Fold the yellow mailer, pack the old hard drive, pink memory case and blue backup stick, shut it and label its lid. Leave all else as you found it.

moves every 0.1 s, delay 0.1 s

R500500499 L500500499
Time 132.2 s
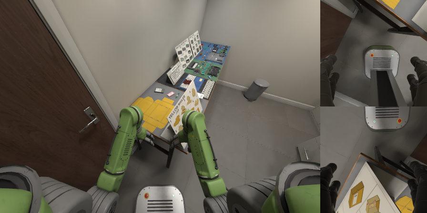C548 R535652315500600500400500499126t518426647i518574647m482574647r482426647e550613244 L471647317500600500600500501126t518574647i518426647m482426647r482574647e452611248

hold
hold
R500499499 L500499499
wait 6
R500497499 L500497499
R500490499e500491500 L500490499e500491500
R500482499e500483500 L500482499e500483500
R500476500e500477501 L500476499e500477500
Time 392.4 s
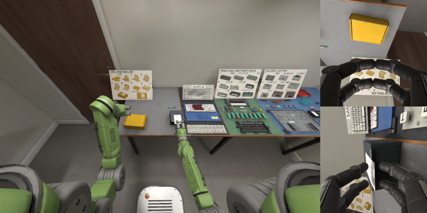C548 R538680368498526597500597474015t518485647i518516647m482517647r482484646e552643234 L442627356496582556400500492000t518508630i518495630m482492630r482506630e449633270

Rt500506500i500495500m500494500r500505500
Rt500506500i500495500m500494500r500505500 Lm500503499
Rt500506500i500495500m500494500r500505500
Rt500505500i500495500m500494500r500505500
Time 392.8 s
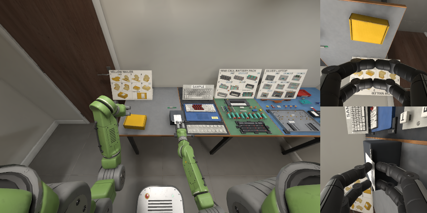C548 R538680368498526597500597474004t518492647i518511647m482511647r482489647e552643234 L442627356496582557400500492000t518508630i518495630m482493630r482506630e449633270

R501497496i500495500m500494500r500505500
R501492492t500501500i500495500r500505500
R501486487499500500500t500506497i500493497m500492496r500506497
R501479482497500500500t500511494i500486492m500484490r500512493
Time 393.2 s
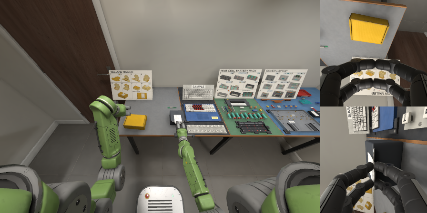C548 R538678366498526597500597474000t518494648i518508648m482507648r482493647e552643233 L442627356496582556400500492000t518508630i518495630m482493630r482506630e449633269

R501473481495500500500t500515492i500481489m500480488r500518490
R500472482494500500500e504491483
R492478485494500500500m500482490r500517491 L507507500497500500500
R478488490495500500500 L519521502491501500500
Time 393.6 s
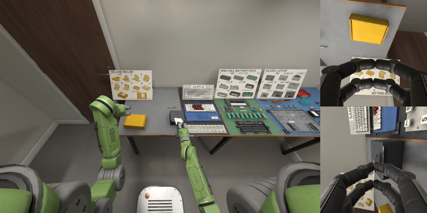C548 R538667359498533594500594467000t518496646i518507646m482505646r482494646e553638226 L442627356496583556400500492000t518508630i518495630m482493630r482506630e449633270

R470495494496500500500 L528530503487502500500
R467498494496500500500 L532533502487502499500
R467497494496500500500 L532533502488502499500
R466497493496500500500 L532533501488502499500
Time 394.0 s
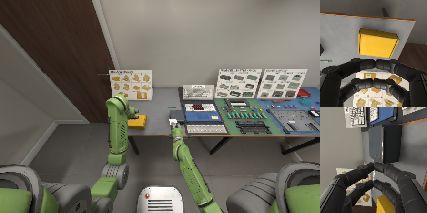C548 R524665355499540592500592460000t518496646i518507646m482505646r482494645e558638228 L456642357498592538400499495000t518508630i518495630m482493630r482506630e453632273

R466498492496500500500 L531532500488502499500
R466499493496500500500 L531532500489502499500
R466500493496500500500 L531533501489502499500
R466499493496500500500 L532534502489502499500
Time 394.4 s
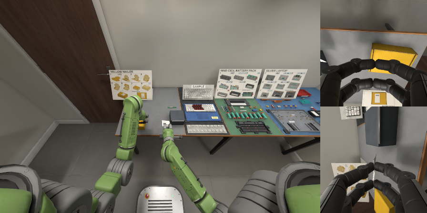C548 R509665353500545589500589455000t518496646i518507646m482505646r482494645e557639236 L470657357499598521400499498000t518508630i518495630m482493630r482506630e457632277

R474498495496500500500 L524525501492501499500
R488499497 L511511500
hold
L500498498
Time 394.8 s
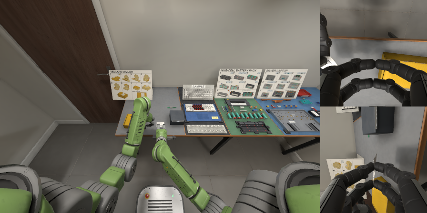C548 R502665351500548588500588452000t518496646i518507646m482505646r482494645e555639239 L476664357500599514400500499000t518508630i518495630m482493630r482506630e460632279

L500498498500500500500
hold
hold
hold
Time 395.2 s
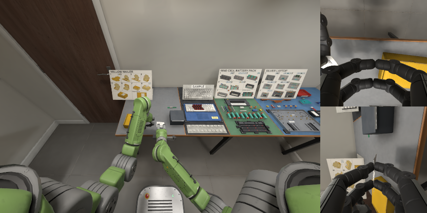C548 R502664351500548588500588452000t518496646i518507646m482505646r482494645e555639240 L476663358500599514400500499000t518508630i518495630m482493630r482506630e460632280

Ri500481489r500516492
L499499500m500502499
hold
hold
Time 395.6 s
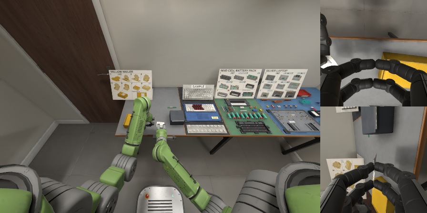C548 R502664351500548588500588452000t518496646i518507646m482505646r482494645e555639240 L476664358500599514400500499000t518508630i518495630m482493630r482506630e460631280

hold
B501503500
B503511498
B507522495
B510533493
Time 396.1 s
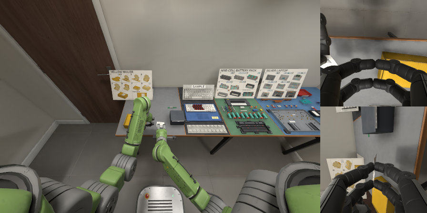C548 R502664351499548588500588452000t518496646i518507646m482505646r482494645e553639240 L475663358499599514400499499000t518508630i518495630m482493630r482506630e458631281

B513543491
B515551490
L497500500 B517556489
B518559488
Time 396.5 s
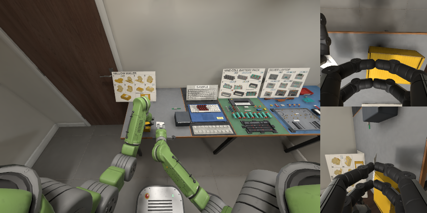C548 R501665351500548588500588452000t518496646i518507646m482505646r482494645e553639240 L475664358499599514400500499000t518508630i518495630m482493630r482506630e458632280

B519560487
B518558488
B516554489
B514547490
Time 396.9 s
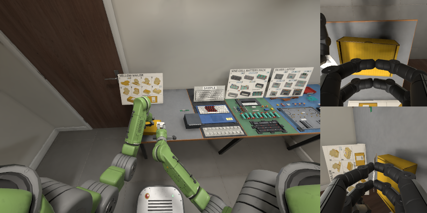C548 R503665351500548588500588452000t518496646i518507646m482505646r482494645e555639240 L476664358500599514400500499000t518508630i518495630m482493630r482506630e460631280

B512539492
B509529494
B506518496
B502507498
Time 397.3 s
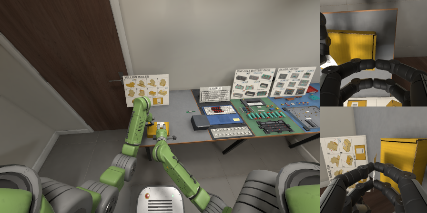C548 R504665351500548587500587452000t518496646i518507646m482505646r482494645e556639239 L477664358500599514400500499000t518508630i518495630m482493630r482506630e461631280

hold
hold
hold
hold
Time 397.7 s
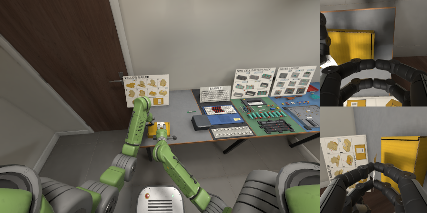C548 R503664351500548588500588452000t518496646i518507646m482505646r482494645e554639239 L476663358499599514400500499000t518508630i518495630m482493630r482506630e459631280

hold
hold
hold
hold
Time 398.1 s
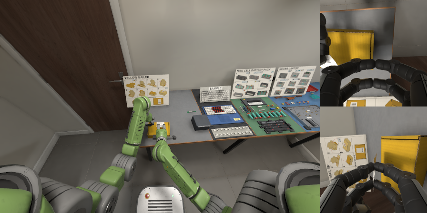C548 R503665351500548587500587452000t518496646i518507646m482505646r482494645e555639239 L476664358500599514400500499000t518508630i518495630m482493630r482506630e460631280

R502501499501500500500 L503499501
R503509500505500500500 L515502515498500500500
R503518501509500500500 L527505529496500500500
R503521501509499500500 L536508532495500500500
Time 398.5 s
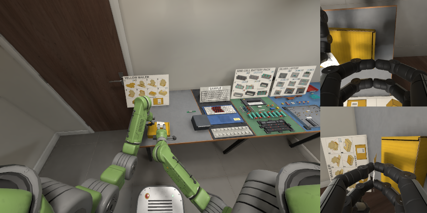C548 R503667352500544590500590456000t518496646i518507646m482505646r482494645e556640239 L480664363500599512400500499000t518508630i518495630m482493630r482506630e463628288

R502518500506499500500 L540511526496501500500
R501514497 L542514511498500500500
R500511496 L541519497499500499500
R500510496 L530526490
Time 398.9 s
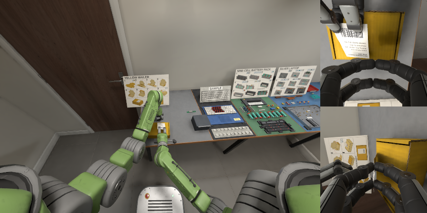C548 R504675351499538593501593462000t518496646i518507646m482505646r482494645e556641237 L497670370499600505400499499000t518508630i518495630m482493630r482506630e471622296

R499509496 L515531490
L505530494
L500526497
R500500500t501512494i500480489r500515493 L499521498
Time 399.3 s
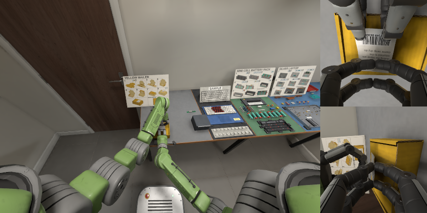C548 R504678351499538593501593462000t518496646i518507646m482505646r482494645e556641238 L503681369499600505400499500000t518508630i518495630m482493630r482506630e473624295

Rt500509496i500484492m500486493r500512495 L499517498
Rt500503499i500495498m500495498r500504499 L499513496t500496499i500506497m500506496r500494496
Rt499500500i500501500m500501500r500499500 Lt500493498i500510496m500511493r500489493
Rt500499499i500502500 Lt500493497i500511495m500512492r500488492
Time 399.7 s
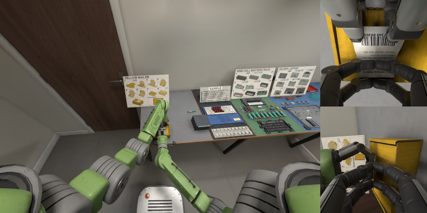C548 R504678351499538593501593462000t518495647i518507646m482505646r482494646e557641238 L503686370500600506400500500000t518508628i518496628m482493630r482506630e473624295

Rt500499499i500502500m500501500r500498499 Lm500512493r500488493
Rt500499499i500502499m500502499r500498499
Rt500494500i500506500m500505500r500494500
Rt500489500i500512501m500510500r500491501 Lr500487493
